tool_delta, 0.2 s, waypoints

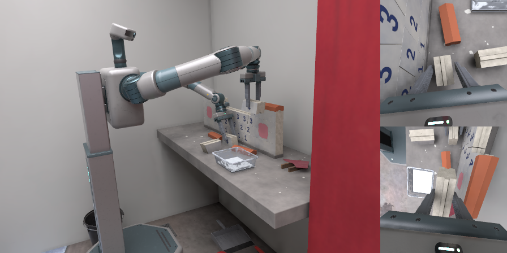R 313 291 1526, 0 100 0, 92 0 40, 49. L 217 540 1773, 23 91 -34, -82 0 -57, 68. Base. Camera 592, -2 25 97, 100 6 0

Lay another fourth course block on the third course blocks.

R562533463499500500490 L495500509500499501460 B500500499
